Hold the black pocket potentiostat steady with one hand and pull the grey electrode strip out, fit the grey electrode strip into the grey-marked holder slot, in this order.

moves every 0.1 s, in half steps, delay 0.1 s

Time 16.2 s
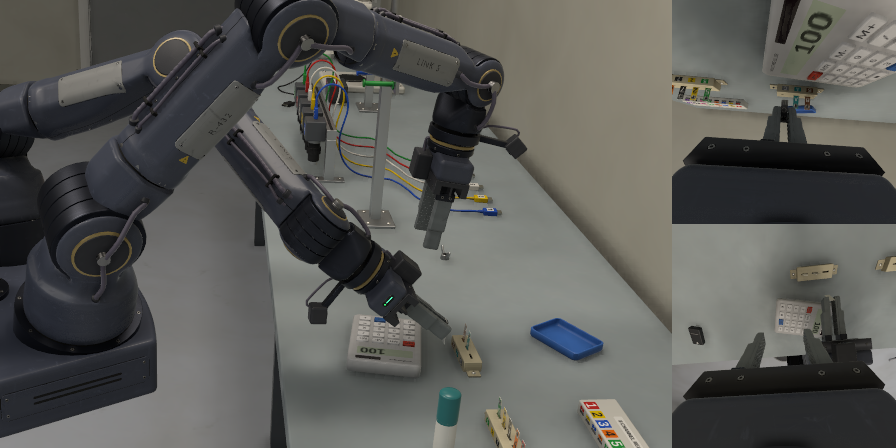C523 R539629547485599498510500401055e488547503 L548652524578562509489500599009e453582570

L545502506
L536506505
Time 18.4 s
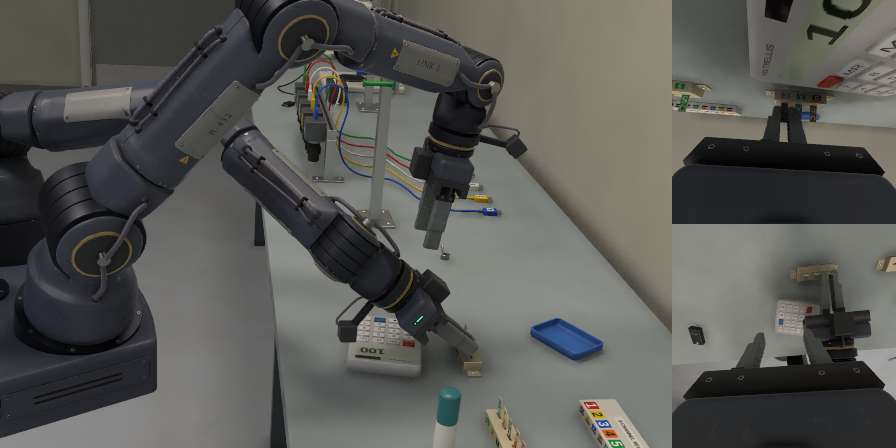C523 R539629547485599498510500401055e488547503 L556660525578562509488500599009e455593567

L497504502
hold
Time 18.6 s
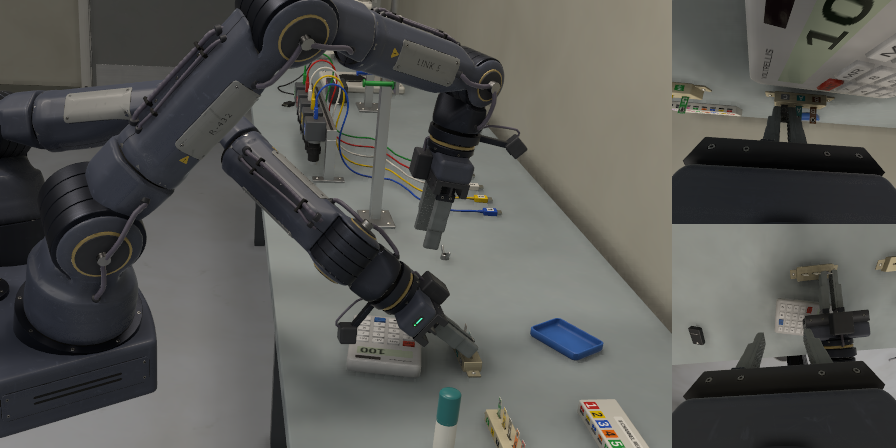C523 R539629547485599498510500401055e488547503 L556660525578562509488500599009e455593567

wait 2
L497500500500500500503
hold
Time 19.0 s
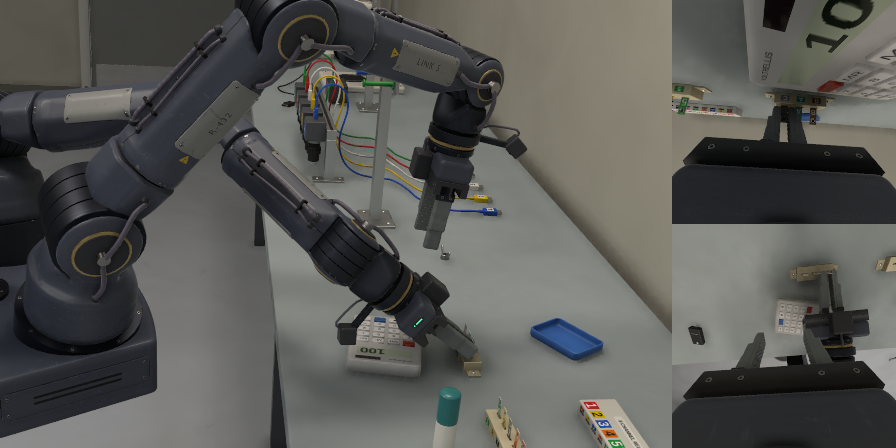C523 R539629547485599498510500401055e488547503 L556660525578562509488500599009e455593567

L494498499
L490498500
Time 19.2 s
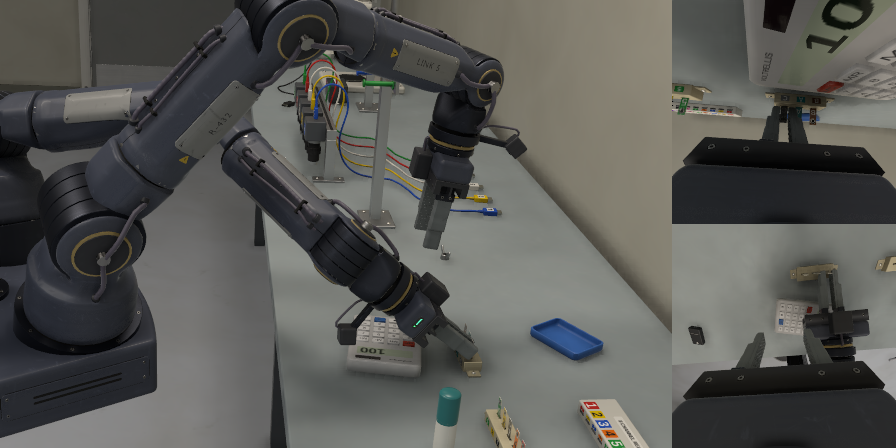C523 R539629547485599498510500401055e488547503 L556661525578562509488500599012e455593567

L482490499
L473486498
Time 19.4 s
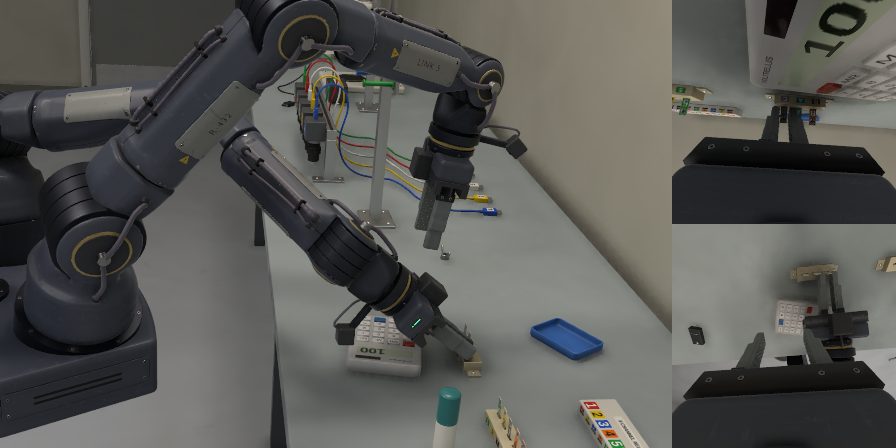C523 R539629547485599498510500401055e488547503 L555660525578562509488500599012e455592567

L466474495
L459464496
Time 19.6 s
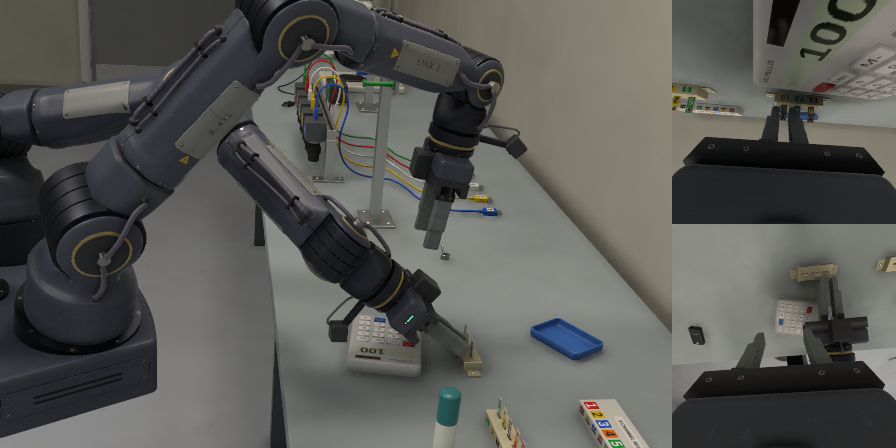C523 R539629547485599498510500401055e488547503 L552658525578562509488500599012e454588568

L456454495500500500538
L459450496
